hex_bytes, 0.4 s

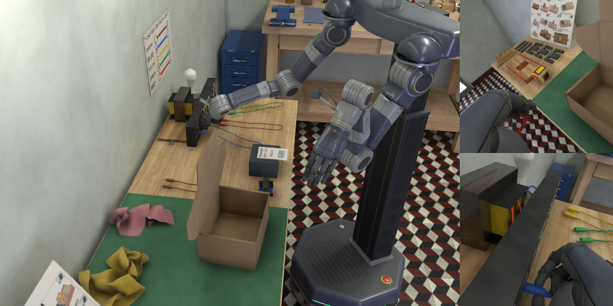R -120 1058 1716, -41 91 8, 20 0 98, 1, tips 14 36 105, 18 59 108, 7 45 63, -10 43 56, -22 42 51. L 232 784 1042, -18 98 11, 50 0 87, 96, tips 15 12 123, 21 -106 124, 4 -106 125, -13 -107 122, -28 -104 102. Base. Camera 1089, -1 57 82, 100 1 0

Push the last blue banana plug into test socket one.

7E282B7298078027F4E5080F7AE80E7F78437FC8007ED84E8047EE82E7FC7F382E7FF8097FB8008008000008008008008008008008008008008008008008008008008017FF7FE
